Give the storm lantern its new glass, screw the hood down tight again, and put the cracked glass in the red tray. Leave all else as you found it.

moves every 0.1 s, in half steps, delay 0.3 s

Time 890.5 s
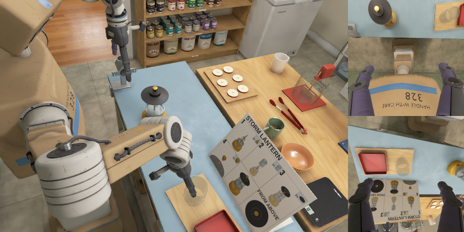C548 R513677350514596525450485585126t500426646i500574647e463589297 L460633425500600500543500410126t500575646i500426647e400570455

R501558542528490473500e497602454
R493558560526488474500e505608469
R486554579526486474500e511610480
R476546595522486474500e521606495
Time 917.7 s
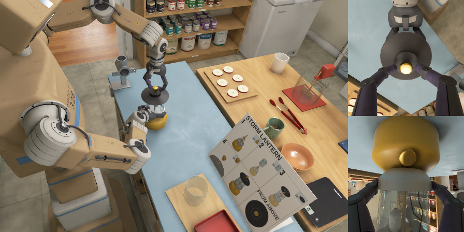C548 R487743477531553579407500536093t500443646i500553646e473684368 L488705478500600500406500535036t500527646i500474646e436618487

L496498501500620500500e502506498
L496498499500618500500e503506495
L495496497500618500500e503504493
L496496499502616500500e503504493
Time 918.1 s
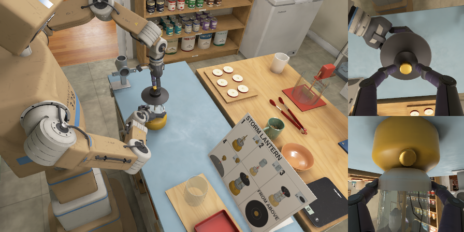C548 R487743477531553579407500536093t500443646i500553646e473685368 L488705478500600500479500598037t500527646i500474646e435615487

Rt500514501i500481500 L496498499502618500500e503506493
L496498499500618500500e503508495
L496498499500618500500
L496498501500618500500e501502496
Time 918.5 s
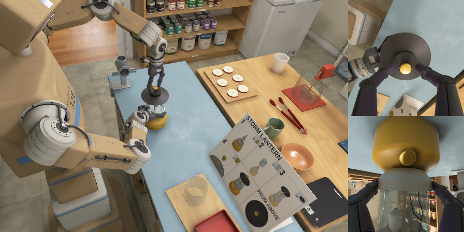C548 R487743477531553579407500536093t500443646i500553646e473684368 L488705478500600500554500584037t500527646i500474646e435615487

L496496499500618500500e503508495
Rt500515501i500480499 L496496499500618500500e502506498
L496498499502620500500e501504496
L496498501500616500500e501504496
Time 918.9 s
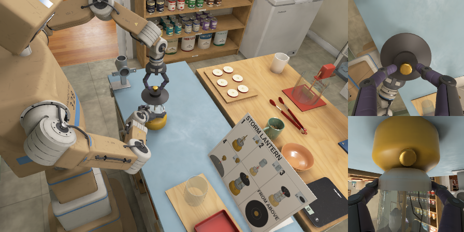C548 R487743477531553579407500536093t500443646i500553646e473684368 L488705478500600500600500500037t500527646i500474646e435615487

L496498499500618500500e502506498
L496498499500618500500e502506498
Rt500514501i500481500 L496498499500618500500e501504496
L496496499500612500500
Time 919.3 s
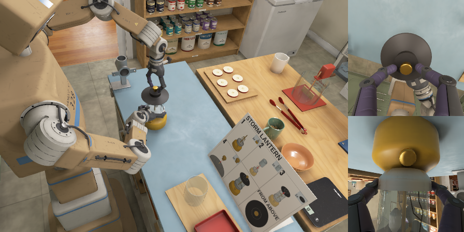C548 R487743477531553579407500536093t500443647i500553646e473685368 L488705478500600500562500422037t500527646i500474646e435615487

L496496501500572500500
hold
L496498499
hold
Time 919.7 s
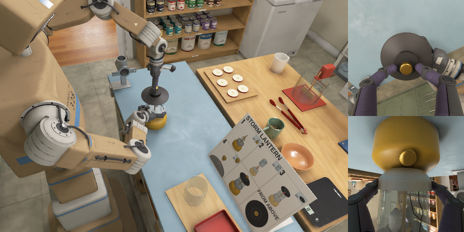C548 R487743477531553579407500536093t500443647i500553646e473685368 L488705478500600500485500401037t500527646i500474646e435614487

Lt500495500i500506500
Lt500497500i500504499
Ri500480499 L496498499t500488496i500519494
Lt500496500i500505500
Lt500497501
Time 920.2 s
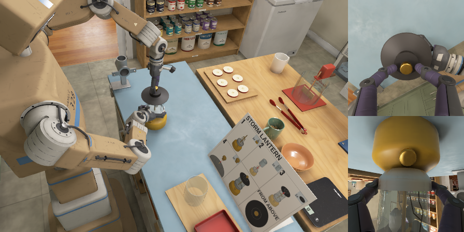C548 R487743477531553579407500536093t500443647i500553646e473685368 L488705478500600500481500402035t500526646i500474647e435613486

Lt500495499i500508498
Lt500483493i500526488
Rt500513501i500481500 Lt500473485i500540475
L496498499500496500500t500473485i500540475
L496498499500476500500t500472485i500541475
L498498498500448498500
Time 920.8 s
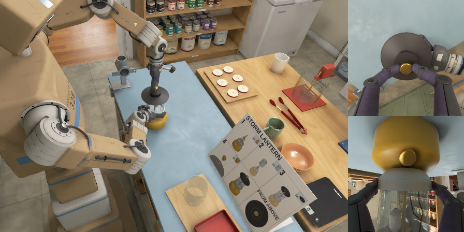C548 R487743477531553579407500536093t500443647i500553646e473685368 L488705478500600500481500402019t500519645i500483645e435613486

L498498498500416498500t500478490i500534482
L498498498500394500500t500484494i500527488
L498500498500382500500t500481492i500530485
L498500498500382500500t500478490i500534482
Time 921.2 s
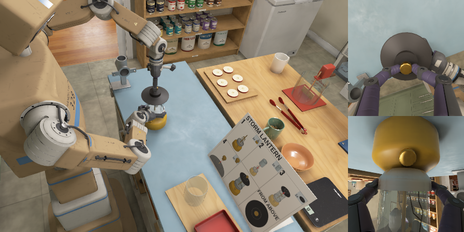C548 R487743477531553579407500536093t500443647i500553646e473685368 L488705478500600500508500400018t500518644i500483645e435614487

L496500499500380500500t500475488i500538478
L496500499500380500500t500472486i500541475e505514493
L496500499500380500500e503500491
L496500499500378500500e503502491
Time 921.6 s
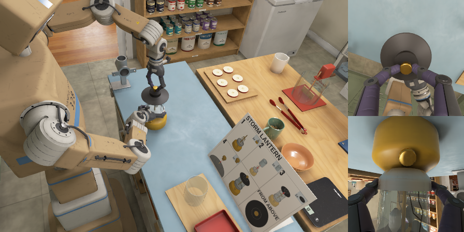C548 R487743477531553579407500536093t500443647i500553646e473685368 L488705477500600500582500442018t500518645i500483645e436619488

L496500501500382500500e503504491
L496500501500380500500e501504496
L496500501500378500500e501502496
L494500501500382500500
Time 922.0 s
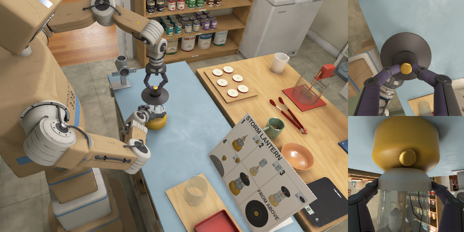C548 R487743477531553579407500536093t500443647i500553646e473684368 L488705477500600500596500527018t500518645i500483645e436620488

L494500499500382500500e503506493
Rt500514501 L494500499500380500500e501502496
L494500499500380500500e501502496
L494500499498378500500e503506493
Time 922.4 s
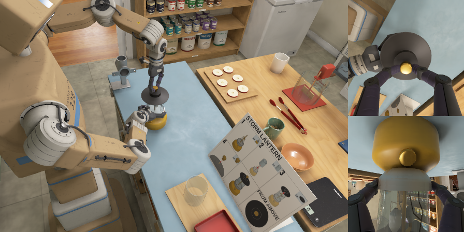C548 R487743477531553579407500536093t500443647i500553646e473685368 L488705477500600500538500592018t500518645i500483645e436620488

L494500499498380500500e503506493
L494500499500378500500e503502491
L493500497500378500500
L495500497500382500500e503508493
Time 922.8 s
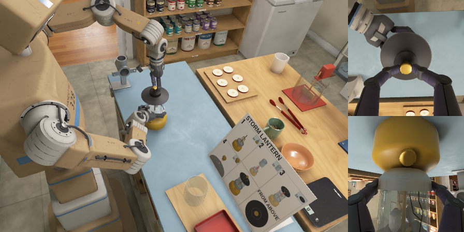C548 R487743477531553579407500536093t500443647i500553646e473685368 L488705478500600500452500588018t500518645i500483645e436620488

L495500497500382500500e501502496
L495500497500388500500e501502496
L495500497498432500500
L495500497500474500500
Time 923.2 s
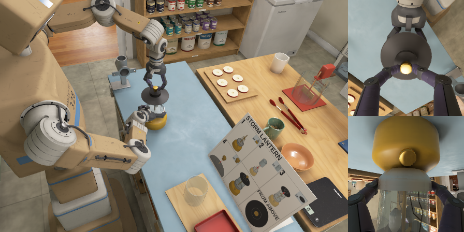C548 R487743477531553579407500536093t500443647i500553646e473685368 L488705478500600500401500516018t500518645i500483645e436620488

hold
hold
L495500497500504500500t500479490i500533483
Lt500493498i500512496
